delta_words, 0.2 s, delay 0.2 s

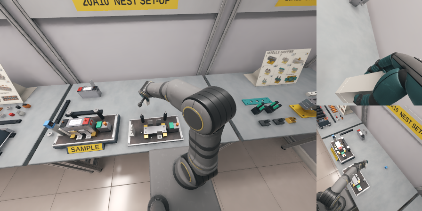R -84 533 465, 20 97 17, -63 0 77, 33, tips 13 16 104, 18 61 105, 3 62 105. Base. Head -6 53. Camera 691, 0 80 61, 100 0 0

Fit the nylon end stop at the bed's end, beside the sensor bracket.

R left 19 up 31 near 106 cw 19 close 15t501518495i500487497m500494498 B500500500
